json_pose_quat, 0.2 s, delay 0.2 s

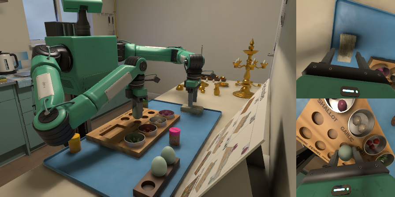R 462 -117 70, 0 -1 -100, 86 -50 0, 44. L 614 172 58, 1 0 -100, 4 -100 0, 70. Camera 908 -772 401, -49 82 -32, 86 51 -1
{"right": {"position": [0.462, -0.117, 0.070], "rotation": [0.003, 0.867, 0.498, -0.001], "gripper": 0.044}, "left": {"position": [0.614, 0.172, 0.058], "rotation": [0.002, 1.000, 0.022, 0.003], "gripper": 0.070}}

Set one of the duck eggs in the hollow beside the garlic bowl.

{"right": {"position": [0.460, -0.113, 0.062], "rotation": [0.000, 0.867, 0.498, 0.002], "gripper": 0.041}, "left": {"position": [0.614, 0.171, 0.059]}}
